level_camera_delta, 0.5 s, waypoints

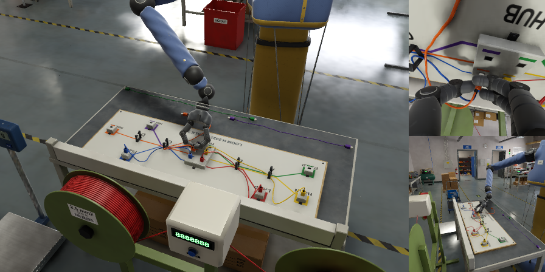R -57 1113 1240, -24 75 -62, 96 9 -27, 0, tips 0 -15 161, 15 0 157, -15 16 162. Base. Camera 1184, 0 64 76, 100 0 0

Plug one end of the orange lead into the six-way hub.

R506501502492493515500t500517489i500494495m500478486
